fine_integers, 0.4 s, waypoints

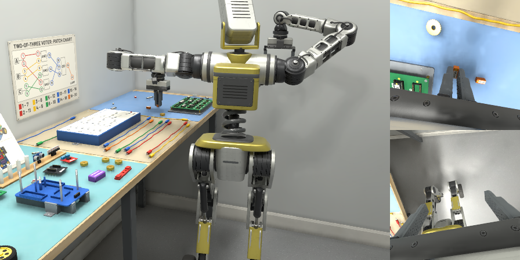R 309 -171 266, 0 -1 -100, 0 -100 1, 110. L 310 406 43, 1 0 -100, 19 98 0, 9. Base. Camera -1616 -80 536, 94 14 -30, 16 -99 2
30926,-17088,26625,31333,-4,12,11000,30973,40583,4275,3019,31222,51,914,0,0,0

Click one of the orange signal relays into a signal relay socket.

30944,-17091,26617,31333,-4,10,11000,37996,35417,7461,2899,31227,34,0,-9,4,2
